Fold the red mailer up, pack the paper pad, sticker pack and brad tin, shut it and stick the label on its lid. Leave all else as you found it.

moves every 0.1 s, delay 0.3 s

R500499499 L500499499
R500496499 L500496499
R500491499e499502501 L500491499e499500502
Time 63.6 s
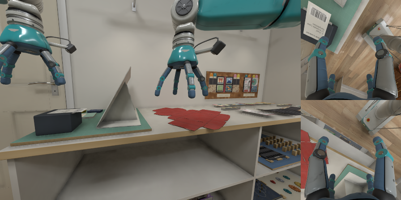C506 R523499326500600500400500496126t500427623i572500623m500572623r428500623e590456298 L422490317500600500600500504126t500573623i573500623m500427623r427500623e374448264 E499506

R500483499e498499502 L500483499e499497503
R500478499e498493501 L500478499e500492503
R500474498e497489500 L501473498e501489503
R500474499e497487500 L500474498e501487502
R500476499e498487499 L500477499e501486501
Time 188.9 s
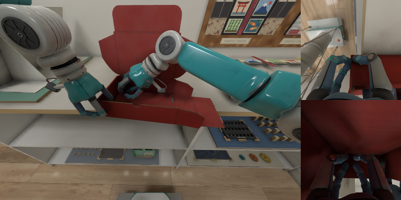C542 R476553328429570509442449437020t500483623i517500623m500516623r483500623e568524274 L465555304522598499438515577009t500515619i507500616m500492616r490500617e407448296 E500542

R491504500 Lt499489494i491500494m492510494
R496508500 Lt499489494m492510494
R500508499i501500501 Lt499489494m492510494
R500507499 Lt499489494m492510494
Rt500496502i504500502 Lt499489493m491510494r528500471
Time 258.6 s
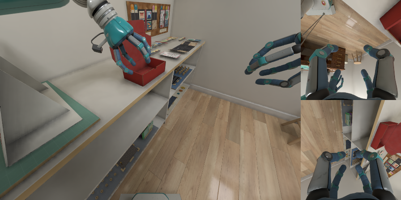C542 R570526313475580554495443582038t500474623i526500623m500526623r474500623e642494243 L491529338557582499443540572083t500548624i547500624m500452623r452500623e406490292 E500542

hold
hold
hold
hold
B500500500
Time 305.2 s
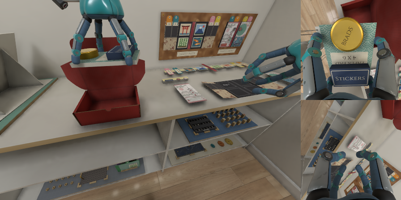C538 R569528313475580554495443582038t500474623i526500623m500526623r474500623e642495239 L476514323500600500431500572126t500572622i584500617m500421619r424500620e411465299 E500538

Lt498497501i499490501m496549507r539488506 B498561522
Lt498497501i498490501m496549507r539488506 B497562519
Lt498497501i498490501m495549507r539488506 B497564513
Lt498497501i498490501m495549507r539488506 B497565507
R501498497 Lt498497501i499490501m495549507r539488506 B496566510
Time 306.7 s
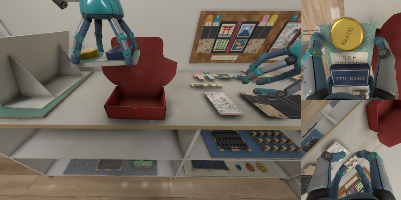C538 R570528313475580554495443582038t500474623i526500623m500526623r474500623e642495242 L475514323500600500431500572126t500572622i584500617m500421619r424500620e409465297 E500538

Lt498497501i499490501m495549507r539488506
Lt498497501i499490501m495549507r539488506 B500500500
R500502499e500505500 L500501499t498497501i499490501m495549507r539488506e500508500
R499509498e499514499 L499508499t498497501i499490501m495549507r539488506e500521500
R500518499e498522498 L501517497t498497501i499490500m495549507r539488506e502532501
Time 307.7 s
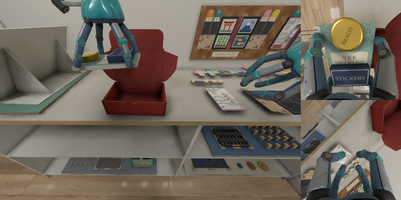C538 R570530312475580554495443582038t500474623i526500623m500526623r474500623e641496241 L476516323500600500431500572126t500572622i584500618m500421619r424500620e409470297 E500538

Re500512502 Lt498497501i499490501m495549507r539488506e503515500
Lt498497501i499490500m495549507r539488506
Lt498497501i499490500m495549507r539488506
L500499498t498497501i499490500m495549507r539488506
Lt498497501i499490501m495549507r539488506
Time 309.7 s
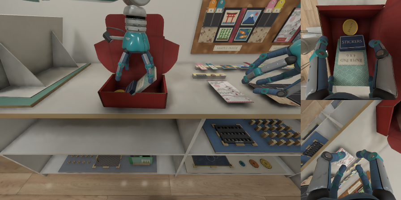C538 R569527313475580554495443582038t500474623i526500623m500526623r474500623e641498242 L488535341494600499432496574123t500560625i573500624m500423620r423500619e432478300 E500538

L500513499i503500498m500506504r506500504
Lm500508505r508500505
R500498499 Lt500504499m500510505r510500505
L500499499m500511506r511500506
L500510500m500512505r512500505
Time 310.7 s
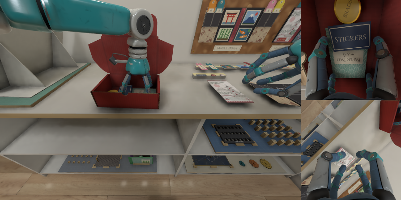C538 R570527312475580554495443582038t500474623i526500623m500526623r474500623e641498242 L488553341493600500432496573126t500573623i573500623m500431625r431500625e435487297 E500538

L501512498501500501500m500498499
R500499500 Lr498500499
Lm500502502
Lm500504502
Lm500505503
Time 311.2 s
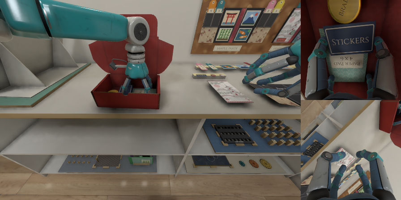C538 R570527312475580554495443582038t500474623i526500623m500526623r474500623e641498242 L488555342498600498432500574126t500573623i573500623m500425621r428500623e435490297 E500538

Lm500506503
L501505497t500507496i506500496m500499500r494500496
L501500497i508500495m500499499
L501494497t500505497i508500495
L501489497i503500498m500498498
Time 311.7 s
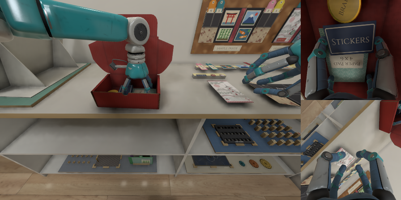C538 R569527312475580554495443582038t500474623i526500623m500526623r474500623e641498242 L488555342498600498432500574126t500573623i574500623m500423621r427500623e435490297 E500538

L501484499i500500501m500497498
L500482500i499500501m500498499r499500500
L497485500500499500500t500489504i494500503m500507503r505500503
L491492500500499499500t500488504i486500504m500511504r510500504
L486497500500498499500r511500503
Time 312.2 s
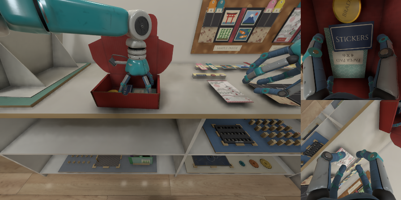C538 R569527312475580554495443582038t500474623i526500623m500526623r474500623e641498242 L488551341496600500432497574126t500579619i581500619m500421619r421500619e434488297 E500538

L485498501500498499500t500496501i490500502m500511501r509500502
L485498501500498498500i487500501m500513501r514500501
L485498501500497498500t500498500i487500500m500512500r513500500
L484499501500497499500t500494500i490500500m500505500r511500500
L485499501500498499500t500490500m500504500r504500500
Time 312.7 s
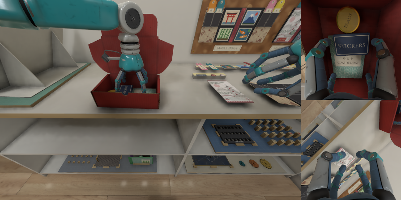C538 R569527312475580554495443582038t500474623i526500623m500526623r474500623e641498242 L482548342497600500430498572119t500567623i566500623m500435623r433500623e428487297 E500538

L488500501500498499500t500490500m500504500r503500500
L494504500500499499500t500497500i495500500m500505500r505500500
L499509500t500492501i481500499m500519499r520500499
L500511499t500497500i501500500m500501500r500500499
L500508499i505500500m500496500r495500500
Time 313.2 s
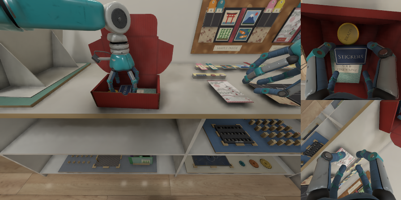C538 R569527312475580554495443582038t500474623i526500623m500526623r474500623e641498242 L475548343500600500427500569098t500556623i554500623m500445623r446500623e421487296 E500538

Li509500500
hold
Li501500500
hold
L503499499
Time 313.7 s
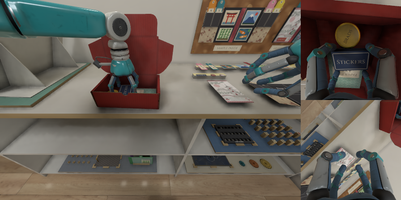C538 R569527312475580554495443582038t500474623i526500623m500526623r474500623e641498242 L475553343500600500427500569093t500553623i553500623m500447623r447500623e421490296 E500538

L511499498500501500500
L518499496500502500500
L520499495500503500500
L519499496500503500500
L519499496501503500500
L519499496
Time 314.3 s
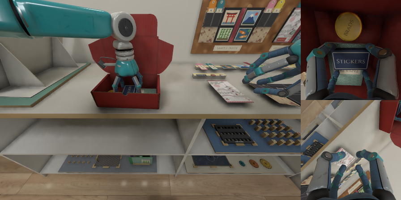C538 R569527312475580554495443582038t500474623i526500623m500526623r474500623e641498242 L480553342500600500429500570093t500553623i554500623m500447623r447500623e424490296 E500538

L519499496500502500500e516496501
L519499496500502500500
L519498496500502500500
L515496496500502500500
L508491498
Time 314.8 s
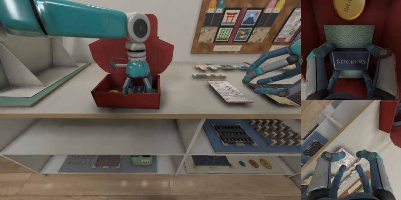C538 R569527312475580554495443582038t500474623i526500623m500526623r474500623e641498242 L490553340500600500432500573093t500553623i554500623m500447623r447500623e433489297 E500538

L501487499
L499485499
L499487499
L499493500
hold
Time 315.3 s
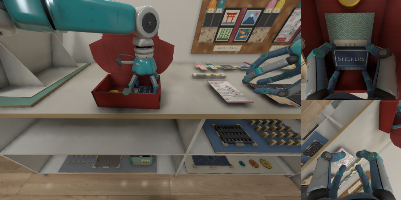C538 R569527312475580554495443582038t500474623i526500623m500526623r474500623e641498242 L495550339500600500434500575093t500553623i554500623m500447623r447500623e438488297 E500538

hold
hold
L488496499500500494500t500507500i507500500m500493500r493500500
L476494500499500488500m500492500r492500500
L470493500498500486500t500506500i506500500
L472493499499500486500
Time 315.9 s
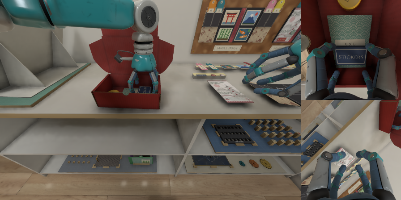C538 R569527312475580554495443582038t500474623i526500623m500526623r474500623e641498242 L495548339500600500434500575093t500553623i553500623m500447623r447500623e437486297 E500538

L473495499499500488500
L472498500499500491500
L473503501500500494500
L477507501500500498500
L486509500
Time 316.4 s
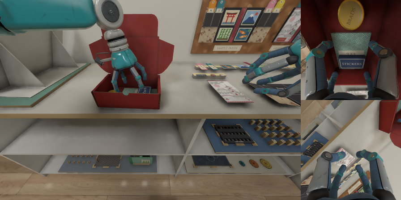C538 R569527312475580554495443582038t500474623i526500623m500526623r474500623e641498242 L482545339523597499435516575108t500561623i560500623m500439623r439500623e414490294 E500538

L495510500
L499510500
L500510499
L500509499
L500508499
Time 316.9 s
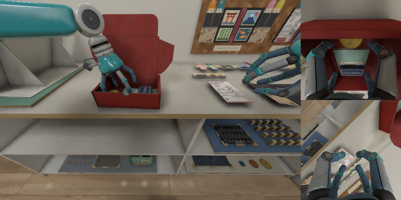C538 R569527312475580554495443582038t500474623i526500623m500526623r474500623e641498242 L472549340527596498436519574108t500561623i560500623m500439623r439500623e406493291 E500538

L500505500
hold
hold
L500500499t500497500i497500500m500503500r503500500
L499500499t500493500i491500501m500509501r509500501
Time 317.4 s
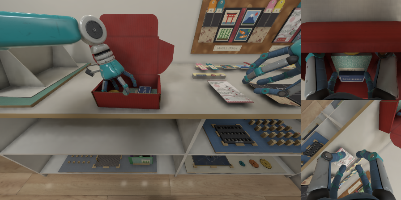C538 R569527312475580554495443582038t500474623i526500623m500526623r474500623e641498242 L472554340527596498436519574108t500561623i561500623m500439623r439500623e407496290 E500538

L498501499t500486501i480500501m500519501r520500501
L498501499t500480500i472500499m500527499r527500499
L498501500t500483499i474500498m500523498r523500498
L498500499t500483497i479500495m500520495r519500495
L498499499t500491498i492500498m500506498r506500498
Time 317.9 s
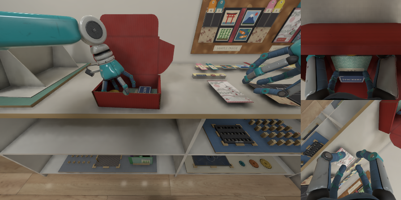C538 R569527312475580554495443582038t500474623i526500623m500526623r474500623e641498242 L471554340527596498436519574093t500554624i554500624m500448624r448500624e407496290 E500538

L497499499t500495499i498500499m500495500r495500500
L497499500t500498500i501500500m500490502r490500502
L498499500t500503500i505500500m500486502r486500502
L498499500t500506500i508500500m500487501r487500501
Lt500498500i500500501m500498500r498500500
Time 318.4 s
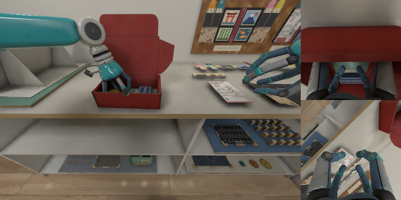C538 R569527312475580554495443582038t500474623i526500623m500526623r474500623e641498242 L470555340527596498436519575057t500541623i537500623m500471621r471500621e406496289 E500538

Lt500495500i493500500m500508499r508500499
Lt500488499i483500497m500519497r519500497
Lt500483497i474500494m500524494r524500494
L501498499t500483496m500518495r518500495
L501495499t500489498i486500497m500500501r500500501
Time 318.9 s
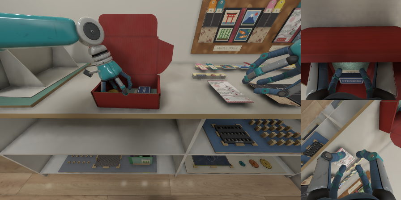C538 R569527312475580554495443582038t500474623i526500623m500526623r474500623e641498242 L470554340527596498436519574068t500541623i542500623m500460623r460500623e405496289 E500538

L501491499t500498500i498500500m500483505r483500505
L502486499i499500500m500481504r481500504
L503484499t500498500m500487502r487500502
L503489499
L501495499i495500499m500498500r498500500
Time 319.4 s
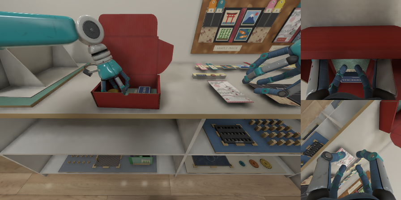C538 R569527312475580554495443582038t500474623i526500623m500526623r474500623e641498242 L470553340527596498436519574052t500540623i541500623m500475621r475500621e405495289 E500538

Lt500494499i490500499m500505499r504500499
Lt500491498i486500497m500509498r509500498
L502499499t500490498i485500497m500509498r510500498
L508498499t500492499i489500498m500504499r504500499
L515497499t500494500i491500499m500498501r498500501
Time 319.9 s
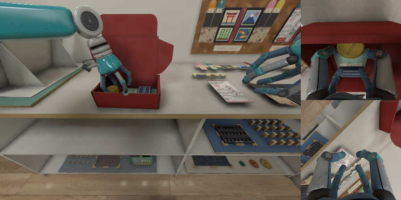C538 R569527312475580554495443582038t500474623i526500623m500526623r474500623e641498242 L471549340527596498436519574064t500541623i542500623m500463623r463500623e405494290 E500538

L519497498t500496499i493500499m500495501r495500501
L520497498500500499500t500496499i494500499m500495501r495500501e512498505
L519498499500500498500t500496500i495500500m500496501r496500501
L519499499500500497500t500497500i496500500m500497501r497500501
L519500498500500497500m500497501r497500501
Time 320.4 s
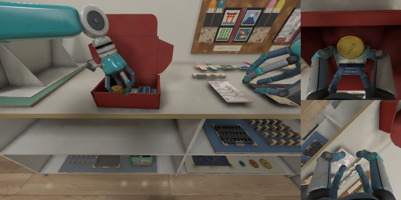C538 R569527312475580554495443582038t500474623i526500623m500526623r474500623e641498242 L476549340527596498436520574059t500540623i541500623m500468622r468500622e409494291 E500538

L518500498500500497500m500498500
L511502499
L504503499i496500500m500499500r499500500
L500505499i494500500m500501500r500500499
L499505499t500496499i493500499r502500499
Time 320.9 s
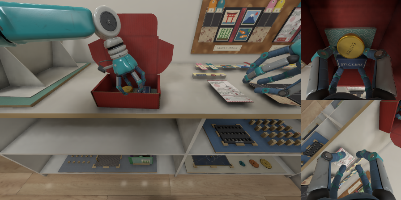C538 R569527312475580554495443582038t500474623i526500623m500526623r474500623e641498242 L486549339532595498437523574064t500541623i542500623m500464623r464500623e415494293 E500538

Lt500495499i492500498m500503499r503500499
Li492500499
Li493500499r501500500
Li494500499m500499500r499500500
Lt500498500i497500500m500496501r496500501
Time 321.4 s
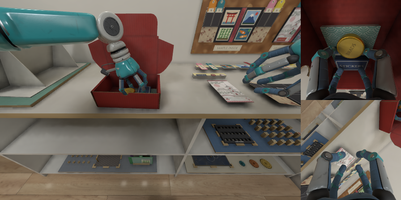C538 R569527312475580554495443582038t500474623i526500623m500526623r474500623e641498242 L487551339532595498437523574063t500540623i541500623m500464623r465500622e416495293 E500538

Lt500501500i499500500m500494501r494500501
L501498500i501500500m500494501r494500501
L502498500t500510500i510500500m500486500r486500500
L504497499t500503500i503500500m500494500r494500500
L504497499t500511500i511500500m500489500r489500500
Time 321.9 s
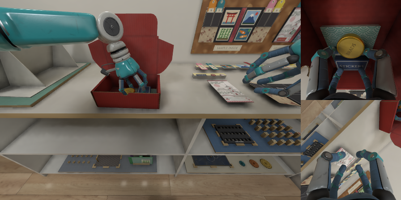C538 R569527312475580554495443582038t500474623i526500623m500526623r474500623e641498242 L487551339532595498437523574065t500541623i542500623m500463623r462500623e416495293 E500538

L504497499t500505500i505500500m500496500r496500500
L504497499t500511500i511500500m500489500r489500500
L504498499t500511500i512500500m500487500r488500500
L502498499
Li507500499
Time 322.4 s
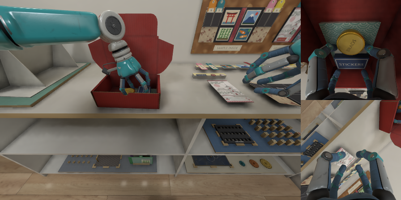C538 R569527312475580554495443582038t500474623i526500623m500526623r474500623e641498242 L489551339532595498437523574088t500552623i551500624m500450623r450500623e417495293 E500538

Li505500499
Li504500499
hold
Li501500500
Li499500500
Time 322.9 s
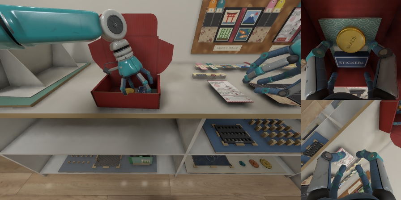C538 R569527312475580554495443582038t500474623i526500623m500526623r474500623e641498242 L490550339532595498437523574111t500562623i562500623m500437624r438500624e418495293 E500538

L500500499
hold
hold
L500497499t500510499i508500500m500491499r490500499
L500494499t500514498i515500498m500487498r486500498
